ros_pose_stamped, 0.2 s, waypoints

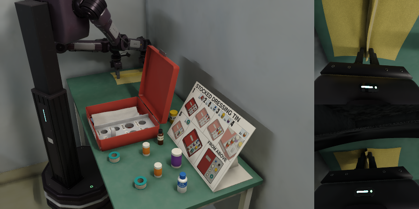R 597 -121 14, 0 0 -100, -55 -84 0, 11. L 427 -8 14, 0 -1 -100, -56 -83 0, 17. Base. Camera -915 -1291 868, 70 50 -51, 58 -82 0
right_pose: {position: {x: 0.5965, y: -0.1214, z: 0.0136}, orientation: {x: 0.958, y: -0.286, z: 0.001, w: 0.001}}
right_gripper: {position: 0.0108}
left_pose: {position: {x: 0.4272, y: -0.0079, z: 0.0135}, orientation: {x: 0.957, y: -0.290, z: 0.003, w: 0.002}}
left_gripper: {position: 0.0171}
base: {forward: 0.0000, left: 0.0000, turn_left: 0.000}

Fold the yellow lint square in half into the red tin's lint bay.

right_pose: {position: {x: 0.5955, y: -0.1219, z: 0.0104}, orientation: {x: 0.958, y: -0.286, z: 0.000, w: 0.001}}
right_gripper: {position: 0.0110}
left_pose: {position: {x: 0.4268, y: -0.0080, z: 0.0108}, orientation: {x: 0.957, y: -0.290, z: -0.001, w: -0.001}}
left_gripper: {position: 0.0111}
base: {forward: -0.0003, left: -0.0001, turn_left: 0.000}
